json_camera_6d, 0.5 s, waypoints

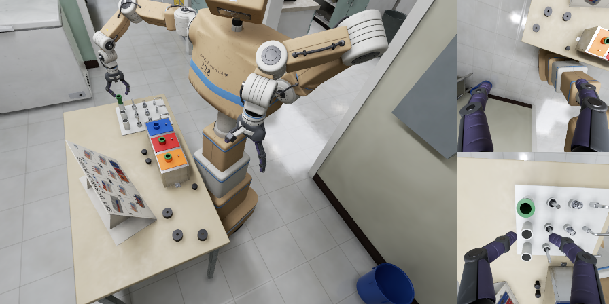R -617 -333 1382, -8 63 77, 91 -27 32, 48, tips 0 -33 146, 0 32 147. L 50 4 745, -10 62 78, -70 -60 39, 126, tips 0 75 146, 0 -74 147. Base. Camera 1093, 10 -62 -78
{"right": {"position": [-0.617, -0.333, 1.382], "rotation": [-0.408, -0.731, 0.547, 0.909, -0.270, 0.318], "gripper": 0.048, "thumb": [0.000, -0.033, 0.146], "index": [0.000, 0.032, 0.147]}, "left": {"position": [0.050, 0.004, 0.745], "rotation": [-0.710, 0.503, -0.494, -0.698, -0.600, 0.392], "gripper": 0.126, "thumb": [0.000, 0.075, 0.146], "index": [0.000, -0.074, 0.147]}, "base": [0.000, 0.000, 0.000]}

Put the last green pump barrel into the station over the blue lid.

{"right": {"position": [-0.646, -0.350, 1.408], "rotation": [-0.408, -0.735, 0.541, 0.908, -0.266, 0.323], "gripper": 0.049, "thumb": [0.000, -0.033, 0.146], "index": [0.000, 0.033, 0.147]}, "left": {"position": [0.050, 0.004, 0.745], "rotation": [-0.710, 0.503, -0.493, -0.698, -0.600, 0.392], "gripper": 0.126, "thumb": [0.000, 0.075, 0.146], "index": [0.000, -0.074, 0.147]}, "base": [0.000, 0.000, 0.000]}
